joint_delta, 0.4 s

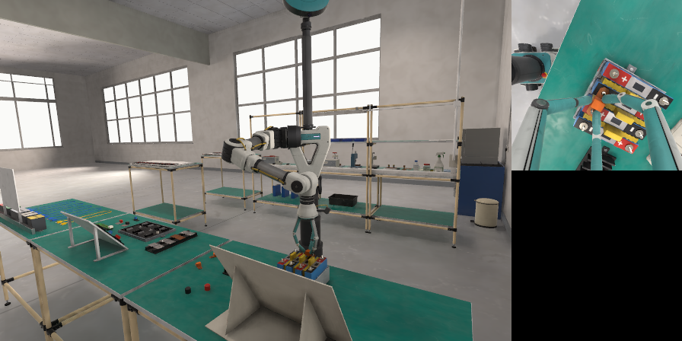R joints 85 29 -108 92 -95 69 -84, 482 -46 121, 0 1 -100, 86 -52 -1, 22, tips 0 -17 198, 16 8 199, -15 9 199. Torso joints 542. Base. Camera 1608 -115 622, -98 -12 -14, -12 99 -4

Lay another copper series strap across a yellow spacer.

R541582492626438505638509t500496501i503502500m496503500 B500500500
